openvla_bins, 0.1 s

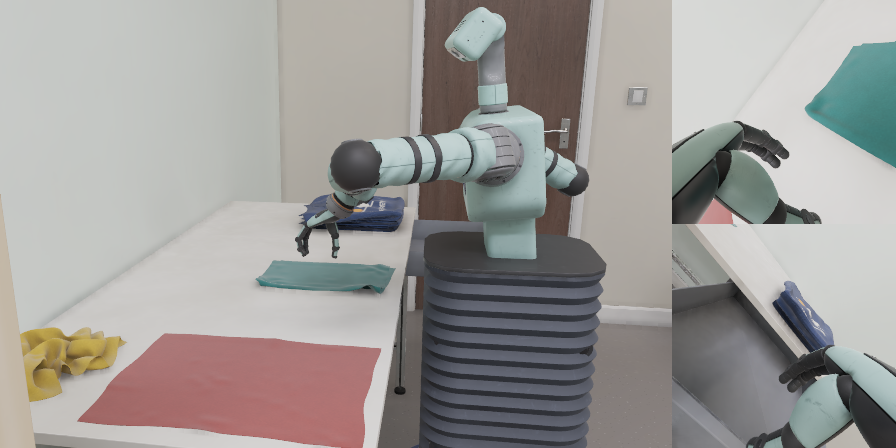R 554 -35 2106, -17 92 36, -96 -23 16, 59, tips 13 3 104, 17 75 105, 3 75 105. L -38 66 1453, 0 97 25, 94 8 -32, 58, tips 13 -4 104, 18 -75 105, 3 -75 105. Base. Camera 1359, 0 -97 -25

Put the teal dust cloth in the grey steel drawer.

111 122 126 125 126 126 187 128 128 128 128 128 128 128 128 128 128 129 129 128 128 128 186 128 128 128 128 128 128 128 128 128 128 128 128
